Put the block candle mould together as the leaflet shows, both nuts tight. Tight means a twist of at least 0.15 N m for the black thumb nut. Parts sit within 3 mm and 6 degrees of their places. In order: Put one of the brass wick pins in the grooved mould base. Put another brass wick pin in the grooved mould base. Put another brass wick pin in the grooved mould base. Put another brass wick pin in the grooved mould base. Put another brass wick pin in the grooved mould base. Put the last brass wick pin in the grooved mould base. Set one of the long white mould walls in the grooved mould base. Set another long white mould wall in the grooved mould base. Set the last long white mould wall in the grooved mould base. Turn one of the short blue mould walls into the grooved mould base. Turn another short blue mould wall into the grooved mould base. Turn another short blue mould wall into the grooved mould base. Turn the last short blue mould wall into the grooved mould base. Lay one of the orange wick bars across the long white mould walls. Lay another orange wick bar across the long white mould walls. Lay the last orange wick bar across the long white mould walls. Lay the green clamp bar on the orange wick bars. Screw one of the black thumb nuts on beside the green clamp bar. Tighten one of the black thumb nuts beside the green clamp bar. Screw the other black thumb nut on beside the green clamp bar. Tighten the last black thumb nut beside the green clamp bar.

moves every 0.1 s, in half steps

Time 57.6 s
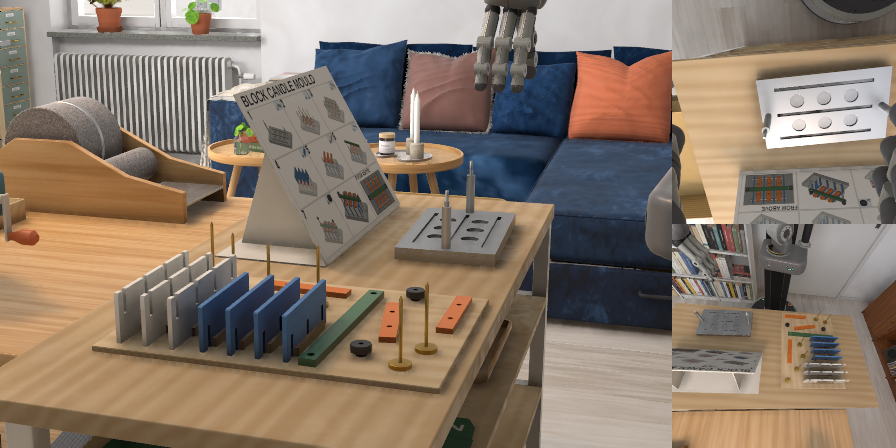C515 R575550690500600500458500409152t500408676i530590678m500590678r470590678e623452608

hold
Ri500503499r500503499
Ri500513494r500513494
Ri500520490r500520490
Ri500528482r500528482
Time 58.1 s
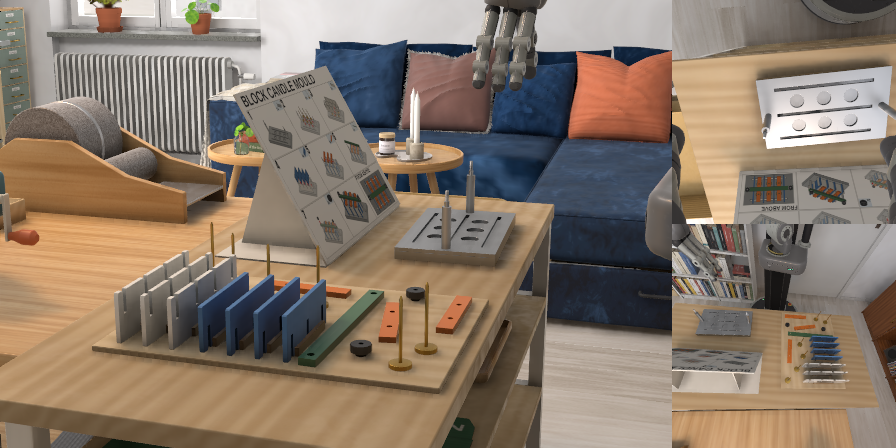C515 R575550690500600500457500409152t500408676i530605671m500590678r470605671e623452608

Ri500522485r500522485
Ri500515489r500515489
Ri500507494r500507494
hold
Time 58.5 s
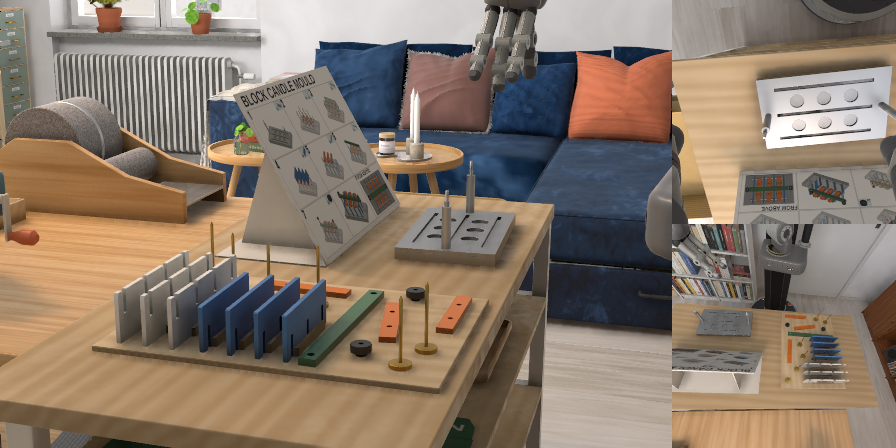C515 R575550690500600500457500409152t500407676i530623659m500590678r470623659e623452608

Rt500501500m500499500
R496502486t500509500m500491500
R489506466t500512500m500488500
R479510440t500511500m500489500
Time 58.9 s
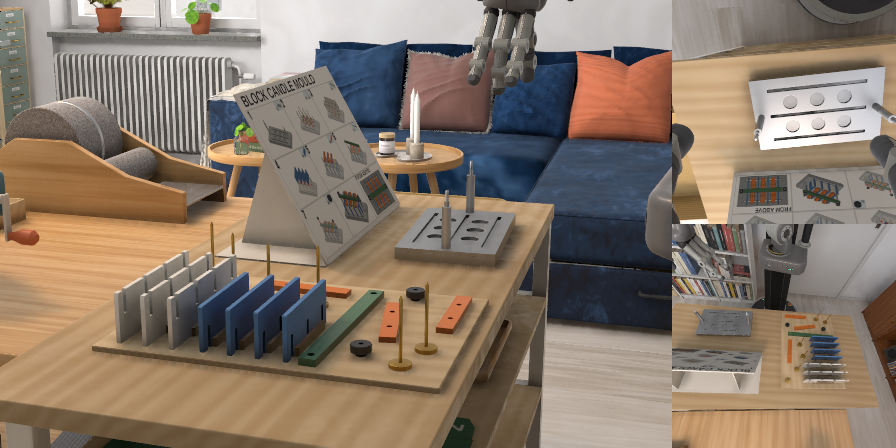C515 R574551685500600500457500410140t500417677i530620661m500580679r470620661e624451606

R472514420497500501500t500509499m500490499
R470518407t500508499m500490499
R470518404t500507500m500489500
R468518403497500501500t500506500m500488500
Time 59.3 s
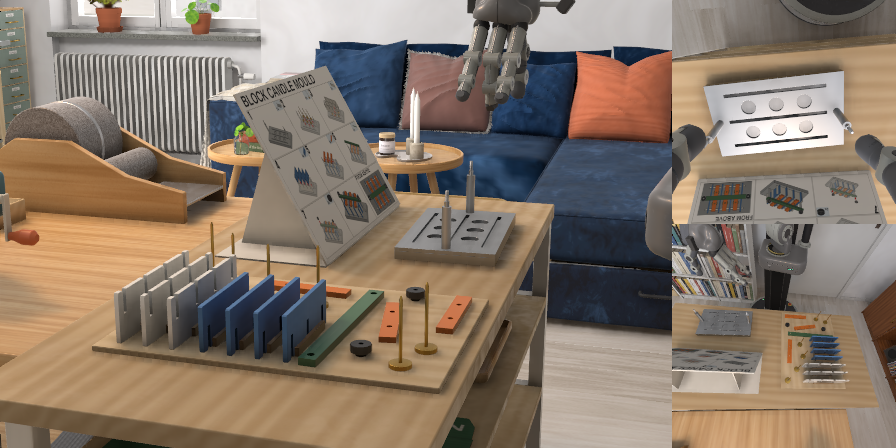C515 R567555664500600499457499410118t500426676i530620661m500567678r470620661e625448596

R467518405t500507500m500488500
R469518406t500508500m500488500
R468518403496500502500t500508500m500488500
R468518403t500508500m500488500
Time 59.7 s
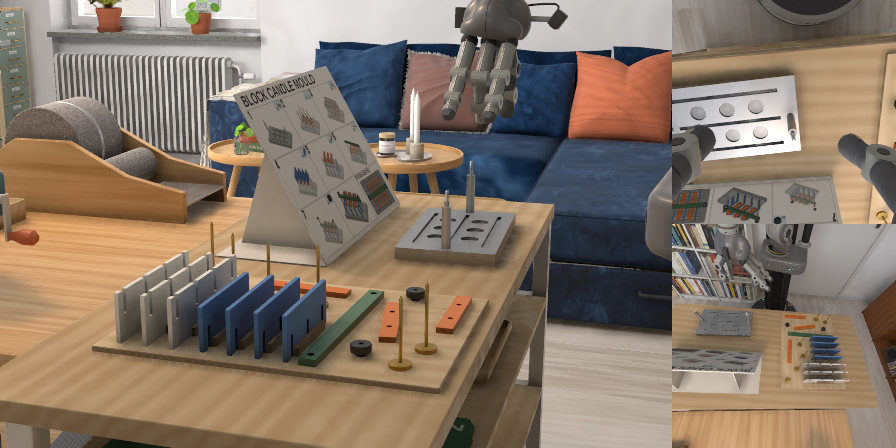C515 R560559642499600498457497410096t500433676i530620661m500553678r470620661e627447587

R470518404t500509500m500488500
R470518404497498501500t500509500m500488500
R468518403t500510500m500488500
R467518405496500502500t500510500m500488500
